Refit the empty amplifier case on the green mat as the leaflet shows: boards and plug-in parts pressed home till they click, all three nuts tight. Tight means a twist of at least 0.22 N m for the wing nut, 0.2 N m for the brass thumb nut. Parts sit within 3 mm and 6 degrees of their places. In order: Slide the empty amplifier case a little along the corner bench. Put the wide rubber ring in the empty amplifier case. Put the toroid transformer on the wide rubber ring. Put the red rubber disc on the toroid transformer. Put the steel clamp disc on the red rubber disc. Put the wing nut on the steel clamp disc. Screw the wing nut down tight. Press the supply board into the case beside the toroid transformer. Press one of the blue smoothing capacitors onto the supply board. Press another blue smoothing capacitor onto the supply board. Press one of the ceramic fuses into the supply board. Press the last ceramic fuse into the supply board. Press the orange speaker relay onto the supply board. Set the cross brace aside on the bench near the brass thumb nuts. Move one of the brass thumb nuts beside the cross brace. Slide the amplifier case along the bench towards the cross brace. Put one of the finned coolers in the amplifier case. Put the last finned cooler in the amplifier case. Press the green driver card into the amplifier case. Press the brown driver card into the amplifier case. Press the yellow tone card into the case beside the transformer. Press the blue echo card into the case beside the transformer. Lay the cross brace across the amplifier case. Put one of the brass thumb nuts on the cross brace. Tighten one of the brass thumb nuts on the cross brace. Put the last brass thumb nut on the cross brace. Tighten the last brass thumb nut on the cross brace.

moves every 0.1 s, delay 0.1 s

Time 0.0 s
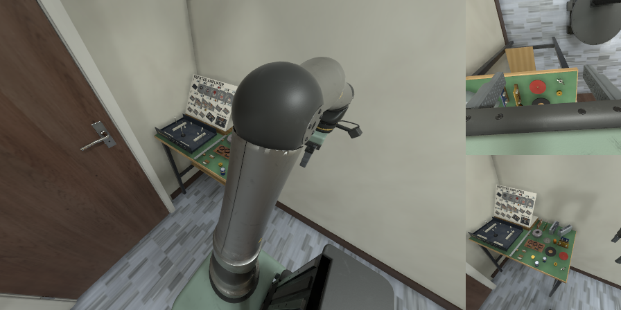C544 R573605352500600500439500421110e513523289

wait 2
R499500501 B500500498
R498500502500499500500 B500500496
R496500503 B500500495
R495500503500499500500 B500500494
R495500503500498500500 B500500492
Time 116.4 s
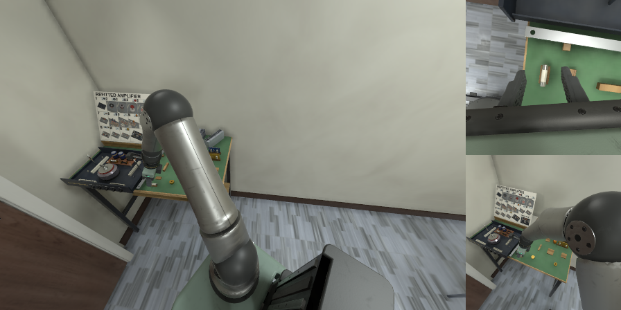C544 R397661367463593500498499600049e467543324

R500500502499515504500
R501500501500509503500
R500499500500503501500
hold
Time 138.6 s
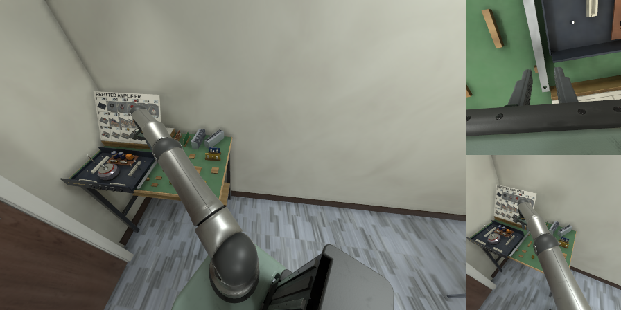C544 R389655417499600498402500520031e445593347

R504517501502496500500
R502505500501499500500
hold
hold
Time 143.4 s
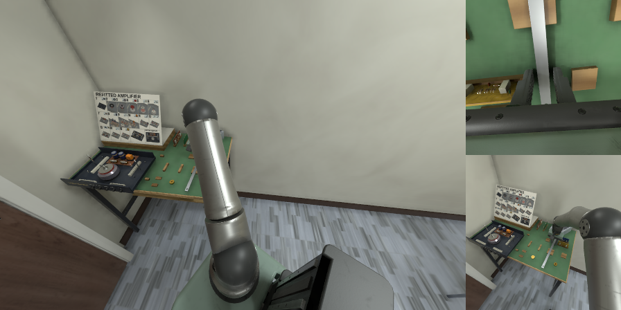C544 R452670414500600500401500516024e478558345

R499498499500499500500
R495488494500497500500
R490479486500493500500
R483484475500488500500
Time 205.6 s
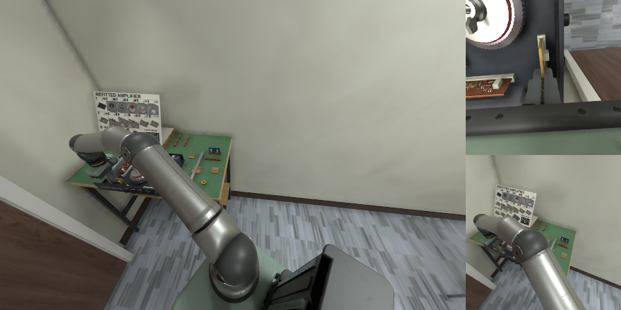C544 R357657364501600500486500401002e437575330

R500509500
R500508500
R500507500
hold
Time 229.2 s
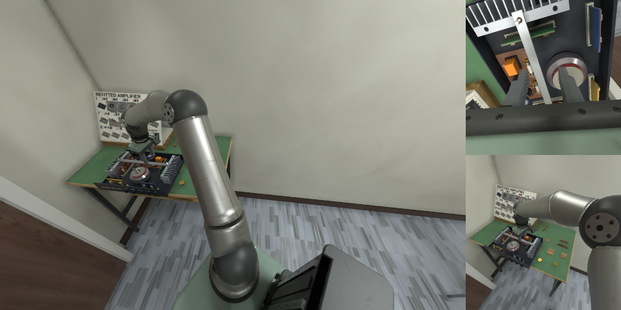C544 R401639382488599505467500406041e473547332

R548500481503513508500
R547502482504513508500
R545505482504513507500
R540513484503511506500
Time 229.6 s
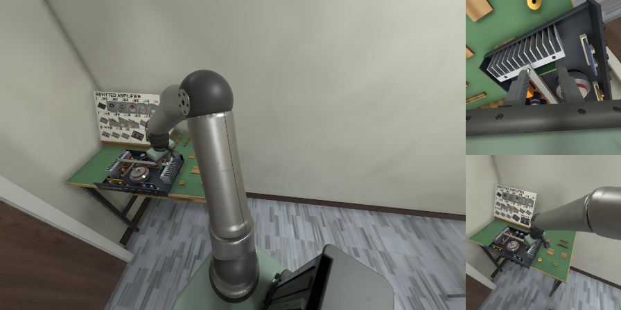C544 R424639373476596515447501415041e491530313

R531523488502508505500
R520532493502505503500
R510535496501503501500
R504536498
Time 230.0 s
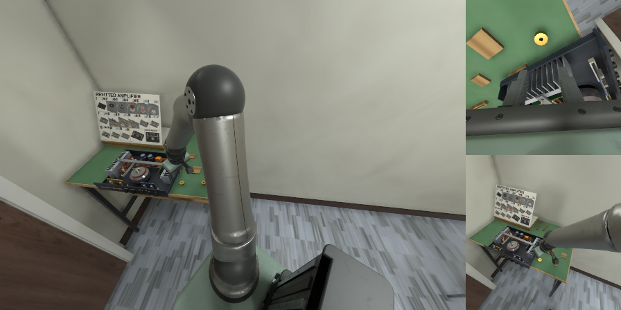C544 R434652369473594521439500421041e493530313

R501534500500500500500
R500525500
R500512499
hold
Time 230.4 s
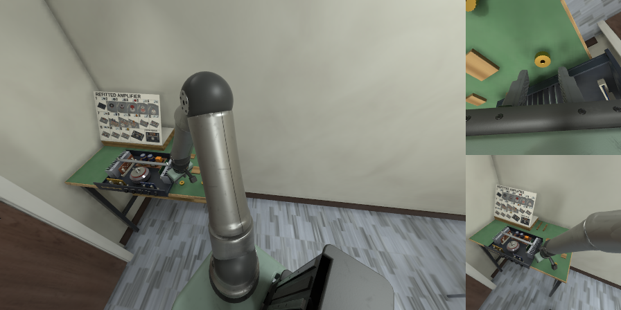C544 R434663369473594520439500421041e489534320

hold
hold
R501507501
R501515501
R500517500
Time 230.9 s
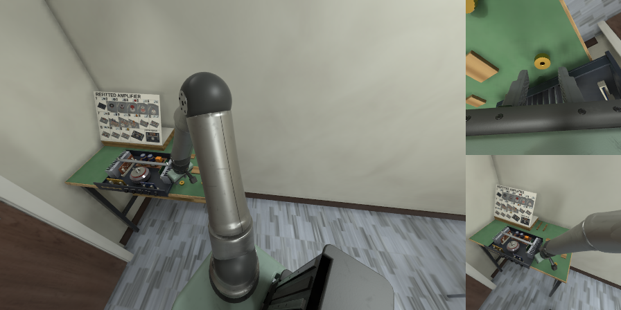C544 R434664369473594521439500421041e488535321

R500515500
R500509500
hold
hold
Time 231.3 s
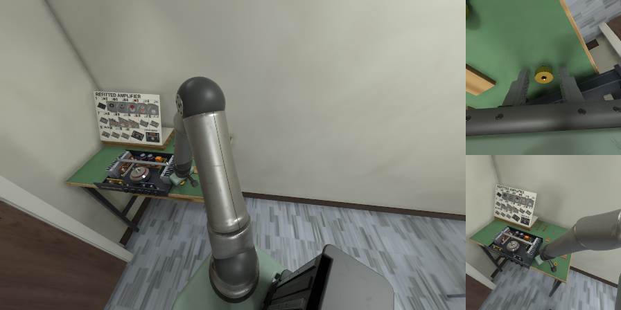C544 R434670369473594520439500420041e485538325

hold
R500500500500500500460
hold
hold
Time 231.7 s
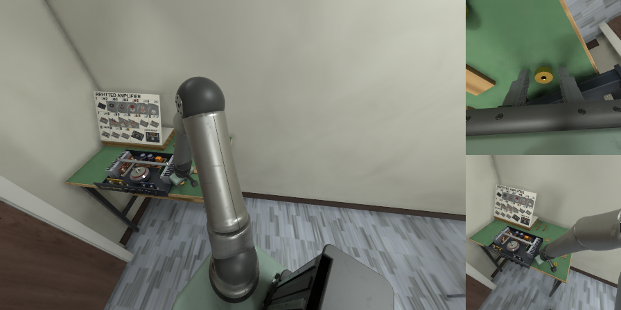C544 R434670369473594521439500421029e484538325

hold
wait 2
R500497500
R500486500
R500474500
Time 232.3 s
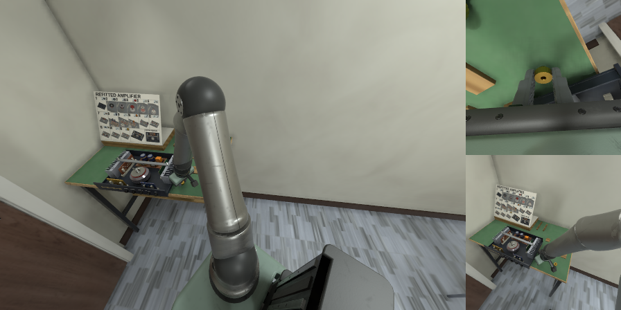C544 R434668369473594521439500421023e486536323

R500468500
R498467500
R493466502
R485466504
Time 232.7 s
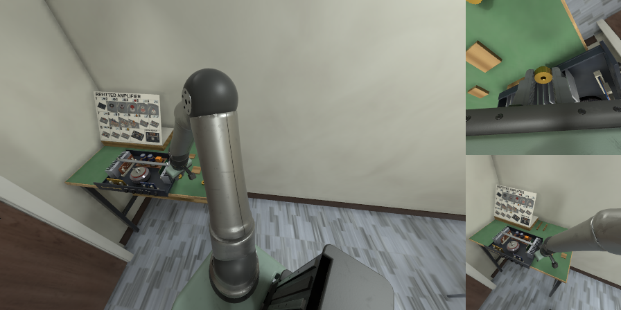C544 R434655369473594521439500421023e491532316

R473472508
R462481511
R455491514
R452497515e475515520
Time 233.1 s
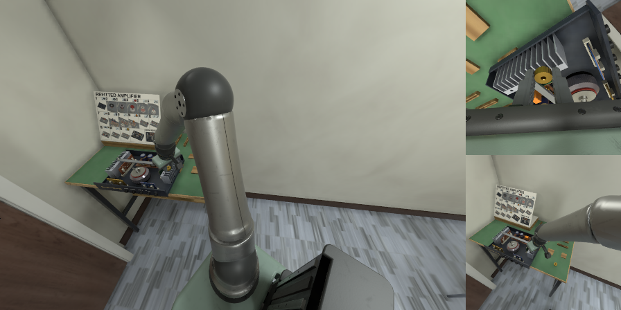C544 R420644373473594520439500420023e489530313

R449500515e472517521
R449500515500501500500e470519519
R449500514
R450500515
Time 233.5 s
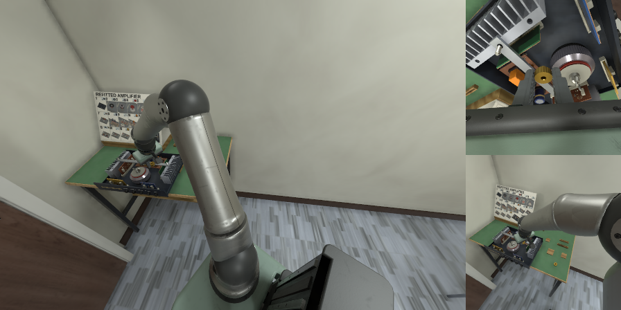C544 R398644380474594520439500421023e477538322

R450500515
R450500515
R449499515
R449500515
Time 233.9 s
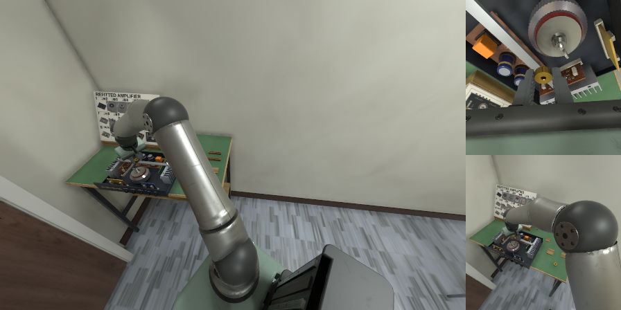C544 R376644387474594520439500421023e462549329

R450500515501500500500
R451500515
R456500513
R465500511
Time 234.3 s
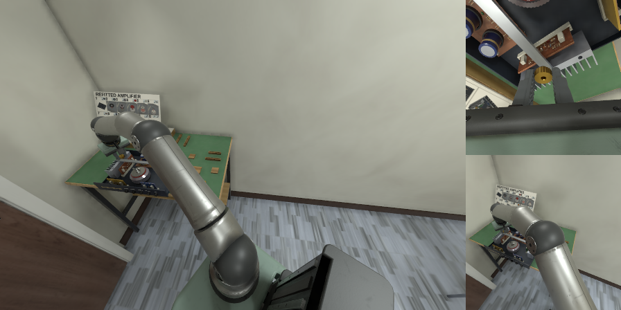C544 R354644393474595520439500421023e446567333

R480499506
hold
hold
hold
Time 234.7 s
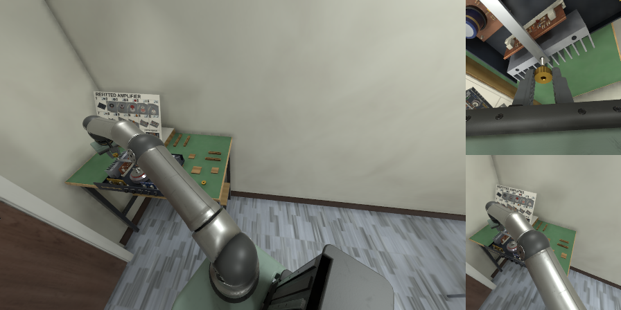C544 R347644395474594521439501421023e437579333

R500503500
R500506500
R500508500
R500508500
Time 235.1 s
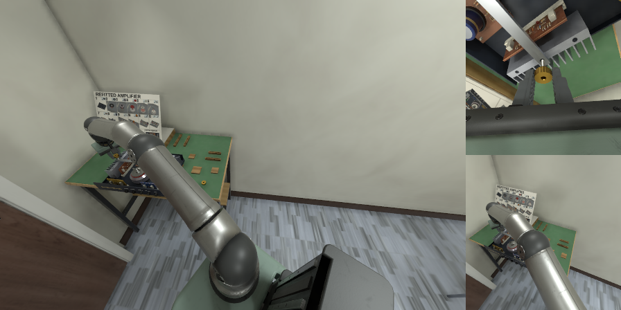C544 R347646395474594521439500421023e438579333

hold
hold
hold
R500504500
R500508500
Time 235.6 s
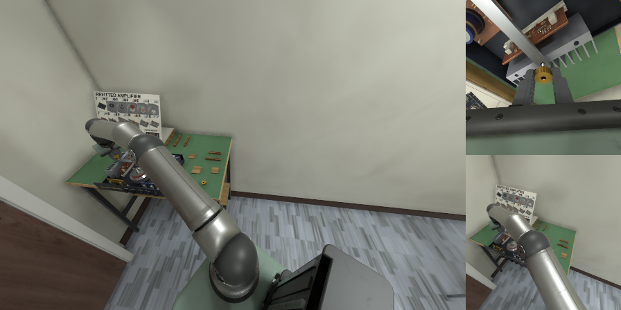C544 R347647395474594521439500421023e437579334

R500506500
hold
hold
R500502500500500500515
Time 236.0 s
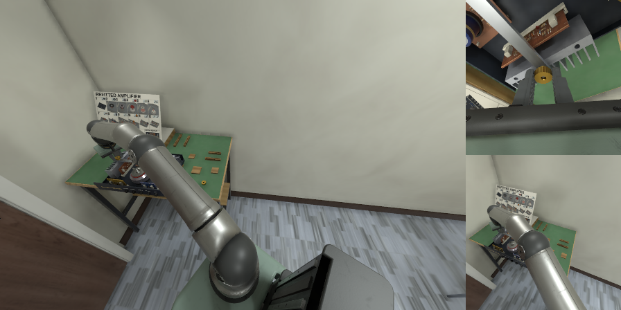C544 R347649395474594521439500421023e437580334

hold
hold
R500499500
R498500505
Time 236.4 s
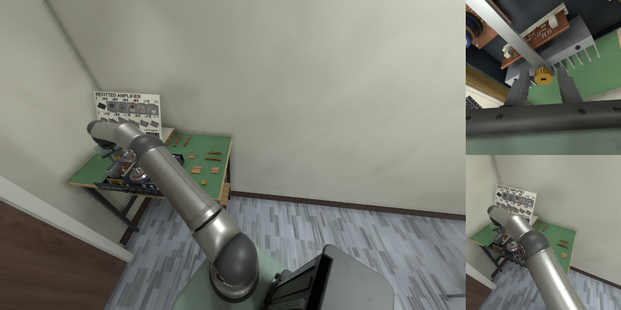C544 R347650395474594521439500421038e437580334

R495500512
R494501515
R496501512
R502500513
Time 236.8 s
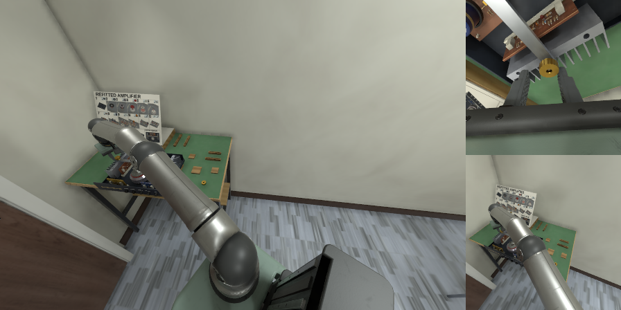C544 R345650400474594520439500421039e435587335

R509500516
R514500515
R515501508
R516501497
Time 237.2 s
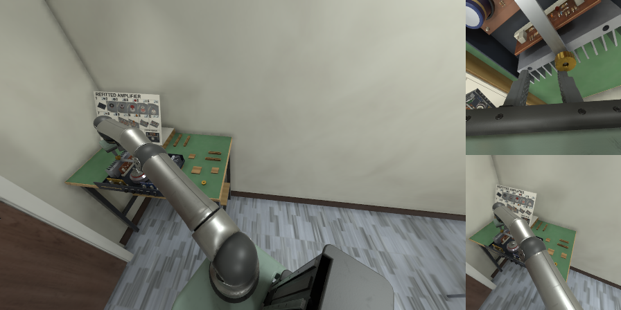C544 R348650405473594521438500421038e435591337

R523501486
R523501480
R513500482
R502500485
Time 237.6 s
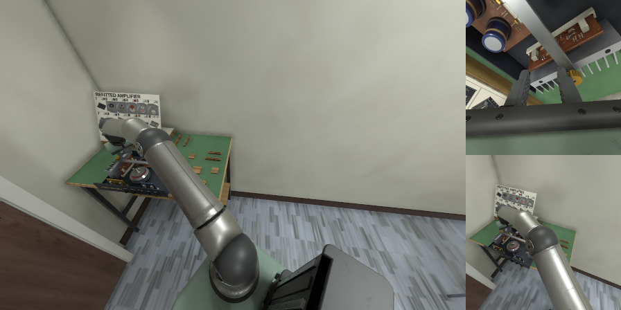C544 R356650401474594522438501421038e443576337

R493500484
R488500485
R486500490
R483499502
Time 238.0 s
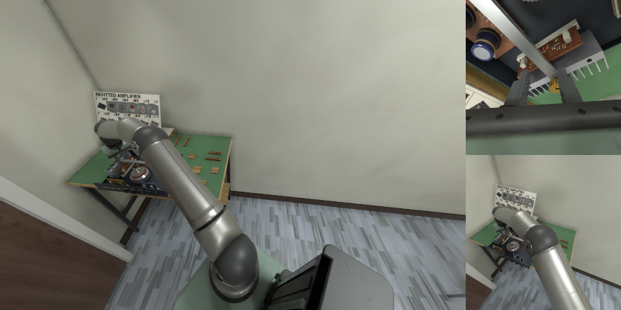C544 R353650394474594521439501421038e442573334

R477499514
R478499520
R488501516
R500500514
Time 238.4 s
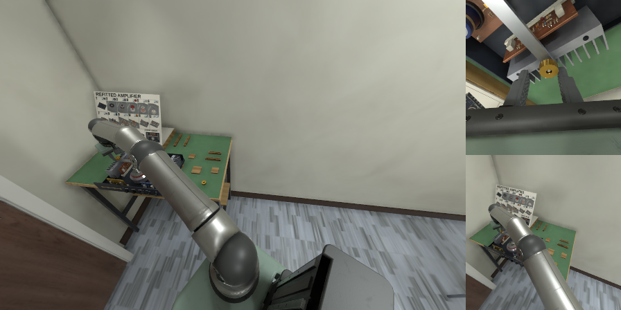C544 R346650399474594520439500421039e435586335

R508500515
R513500515
R514501509
R515501499
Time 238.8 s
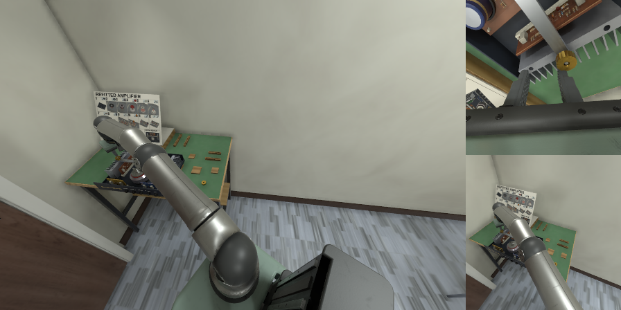C544 R348650405473594521438500421038e435591337

R522501488e524457503
R523501480
R514500482
R502500485
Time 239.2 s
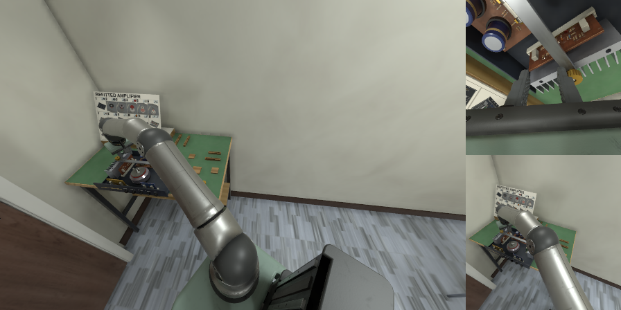C544 R356650400474594521438501421038e444574337

R493500485
R488500485
R487500490
R482499499
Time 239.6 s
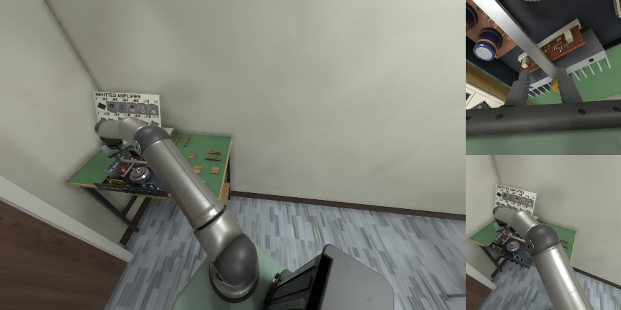C544 R353650395474594520439501421038e442573335

R477499513
R479499515500499501500
R492501501500496501500
R502500491501492501500
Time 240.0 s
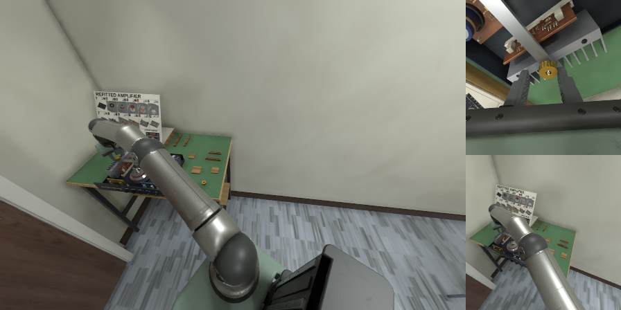C544 R346650398473594519440500420038e437584335

R503498492501487501500
R500500498500484501500
R499501500500483500500
R500500499500483500500
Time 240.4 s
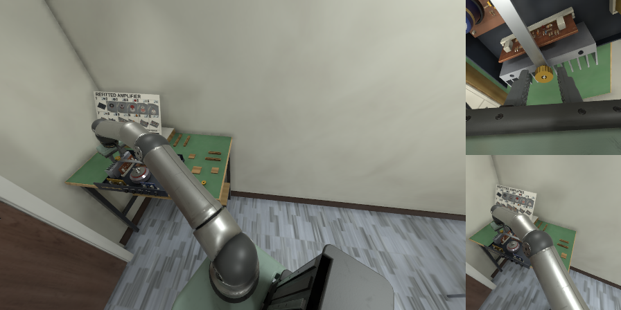C544 R347650395469594513461500408038e440582338

R500500499500483500500
R501500500500486500500
R500500500
R500500500500498500500
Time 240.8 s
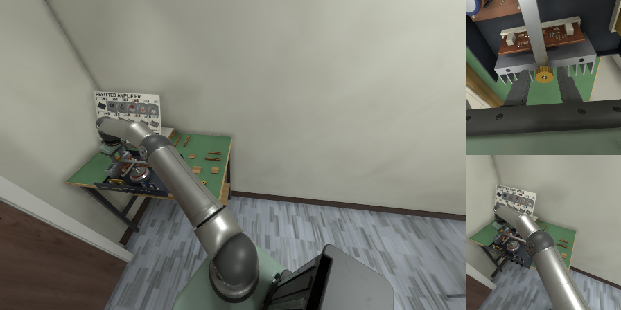C544 R347650395467594507479500402038e441585340

hold
hold
R499501499500500500487
R501501499
R508501499
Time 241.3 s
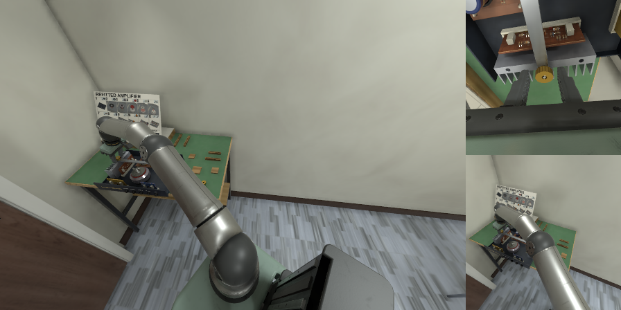C544 R347650395467594507480500402030e441585340

R513500500
R498499503
R479499506
R476500505
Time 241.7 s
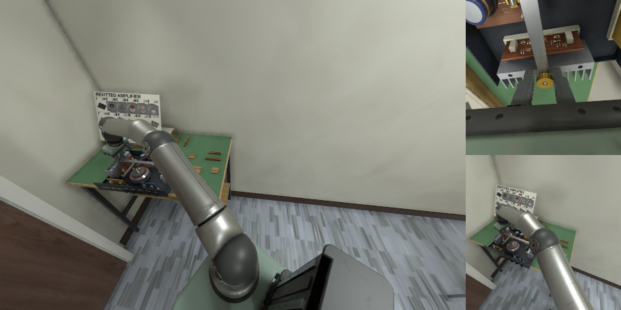C544 R347650395467594506480500402026e439588340

R489501499
R504500495
R521500493
R528500494
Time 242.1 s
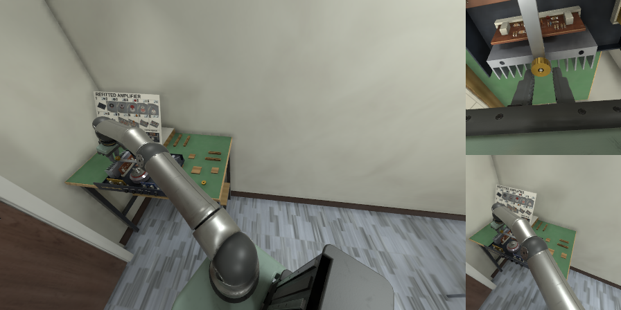C544 R345650395467594507480500402026e441584340

R518499498499500500500
R500500504
R484501507
R474500507
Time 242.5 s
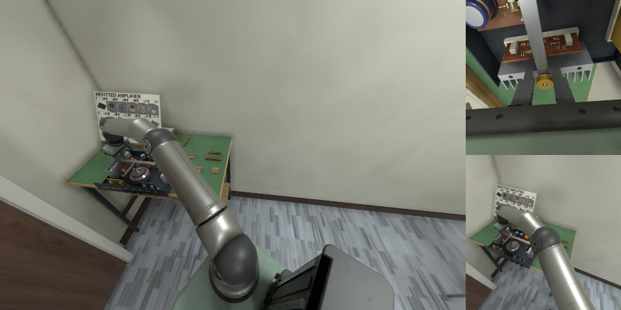C544 R350650394466594506480500402026e444580341

R480501504
R493501498
R510499495
R524499494
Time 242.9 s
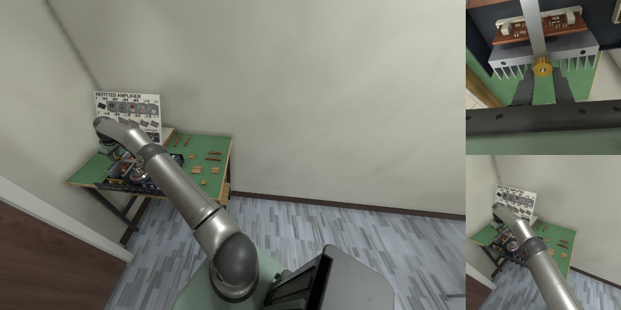C544 R343650395467594506480499402025e436592338

R525499496
R513499500
R495501505
R480500507
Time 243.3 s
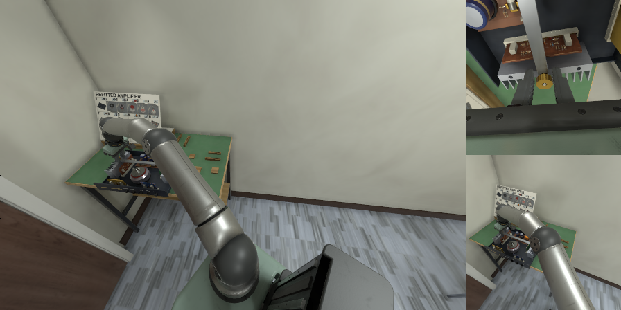C544 R351650394466594507480500402025e445579341

R473500506
R482501503
R497501497
R515499494
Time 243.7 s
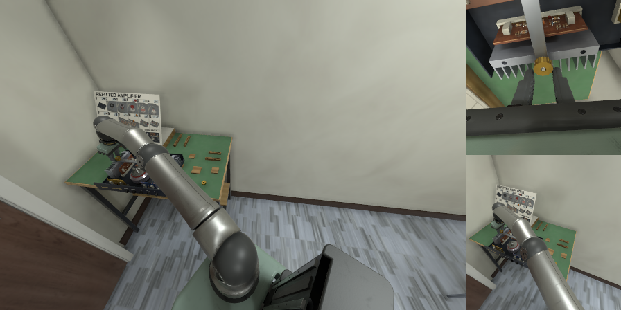C544 R343650395467594506480499402025e436592338

R527499494e534455511
R523499497
R508500502
R489501505
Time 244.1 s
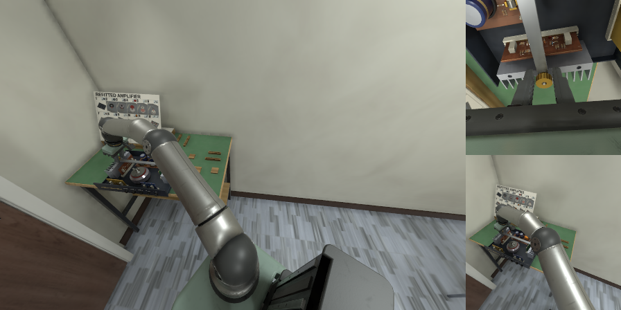C544 R351650394466594507480500402025e445579341

R476500507
R475500506
R487501501
R502500496
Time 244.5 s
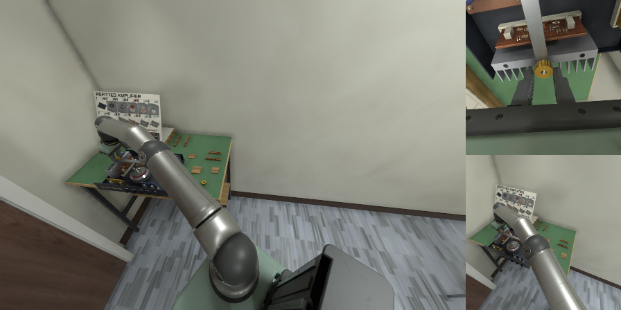C544 R343650396467594506480499402025e436593339

R519500494
R527499495
R519500499
R502500503
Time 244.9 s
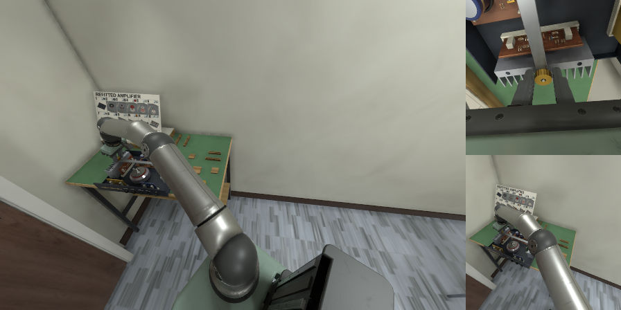C544 R350650394466594507480500402025e444581341

R485500506
R472500508
R475501505
R490501499
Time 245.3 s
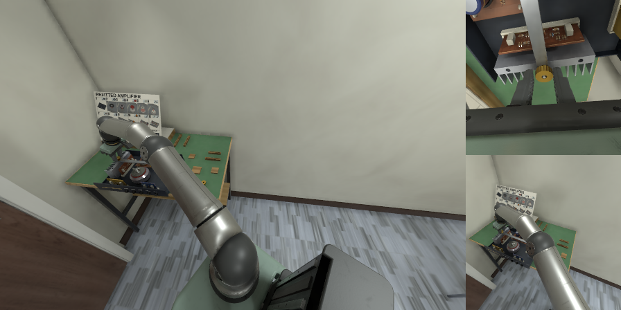C544 R345650396467594506480499402027e438589340

R508499495
R523501493
R528501495
R515499500
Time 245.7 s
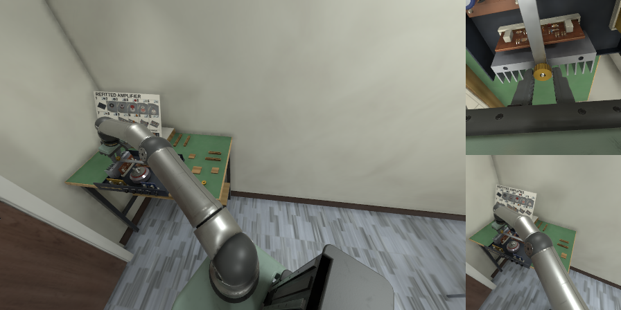C544 R348650394466594507480500402025e442583340

R496500505
R481500507
R471500507
R480502503
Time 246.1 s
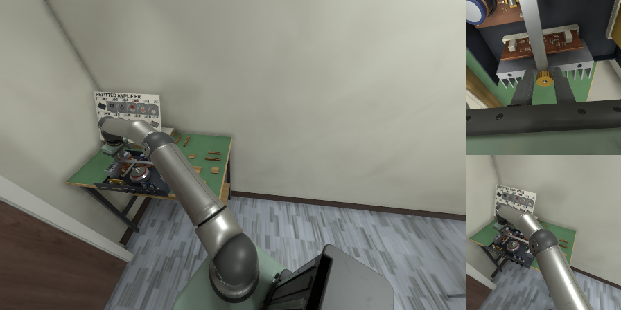C544 R348649395467594506481499402026e441585341

R494502498
R512499495
R526499494
R517499497
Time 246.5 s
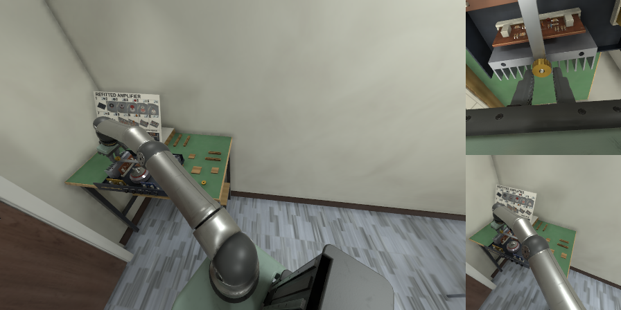C544 R345650395467594506480500402026e439588339

R496499502
R489502503
R496500502
hold
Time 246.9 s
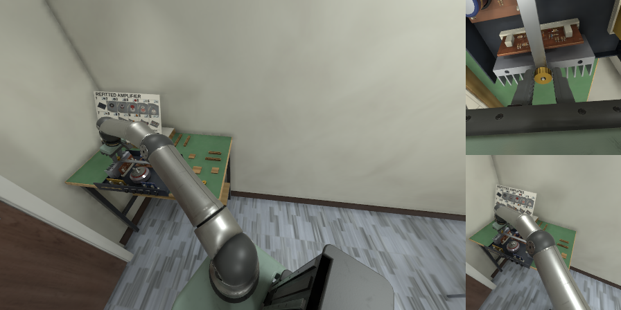C544 R347650395467594506480499402025e441585340

hold
R499500500500500500474
hold
R499500500
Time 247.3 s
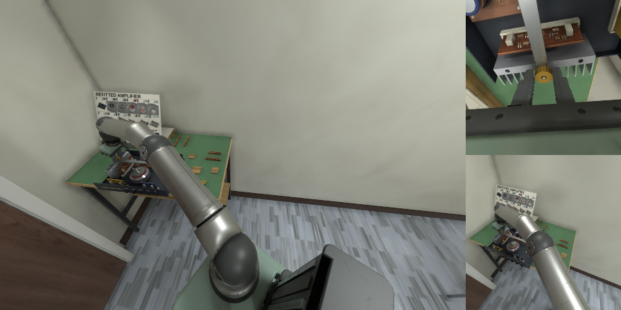C544 R347650395467594506480499402023e441585340

R499500500500501500500
R499500500500507500500
R499500501501513500500
R500500501501516500500
